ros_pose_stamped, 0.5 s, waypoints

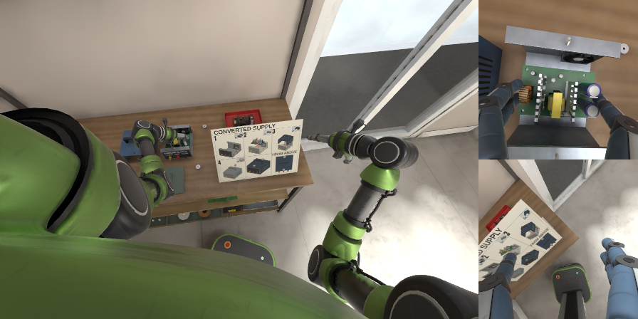R 523 -161 1239, 42 6 -91, -18 -97 -14, 126, tips 0 -75 146, 12 74 147, -12 74 147. L 526 541 931, 35 10 -93, 44 -90 6, 107, tips 0 62 146, 12 -61 147, -12 -63 147. Base. Camera 94 23 1824, 43 15 -89, 33 -94 0
right_pose: {position: {x: 0.5225, y: -0.1611, z: 1.2386}, orientation: {x: -0.971, y: 0.104, z: -0.211, w: 0.051}}
right_gripper: {position: 0.1261}
right_thumb: {thumb_x: 0.0000, thumb_y: -0.0749, thumb_z: 0.1456}
right_index: {index_x: 0.0115, index_y: 0.0737, index_z: 0.1467}
right_middle: {middle_x: -0.0115, middle_y: 0.0737, middle_z: 0.1467}
left_pose: {position: {x: 0.5261, y: 0.5406, z: 0.9315}, orientation: {x: -0.956, y: -0.226, z: -0.184, w: 0.011}}
left_gripper: {position: 0.1070}
left_thumb: {thumb_x: 0.0000, thumb_y: 0.0621, thumb_z: 0.1458}
left_index: {index_x: 0.0115, index_y: -0.0614, index_z: 0.1471}
left_middle: {middle_x: -0.0115, middle_y: -0.0627, middle_z: 0.1468}
base: {forward: 0.0000, left: 0.0000, turn_left: 0.000}

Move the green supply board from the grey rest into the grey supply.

right_pose: {position: {x: 0.5226, y: -0.1612, z: 1.2386}, orientation: {x: -0.971, y: 0.105, z: -0.210, w: 0.052}}
right_index: {index_x: 0.0115, index_y: 0.0736, index_z: 0.1468}
right_middle: {middle_x: -0.0115, middle_y: 0.0736, middle_z: 0.1468}
left_pose: {position: {x: 0.5251, y: 0.5393, z: 0.9200}, orientation: {x: -0.956, y: -0.226, z: -0.184, w: 0.010}}
left_gripper: {position: 0.0922}
left_thumb: {thumb_x: 0.0000, thumb_y: 0.0454, thumb_z: 0.1481}
left_index: {index_x: 0.0115, index_y: -0.0467, index_z: 0.1488}
left_middle: {middle_x: -0.0115, middle_y: -0.0459, middle_z: 0.1487}
base: {forward: 0.0002, left: 0.0000, turn_left: 0.000}
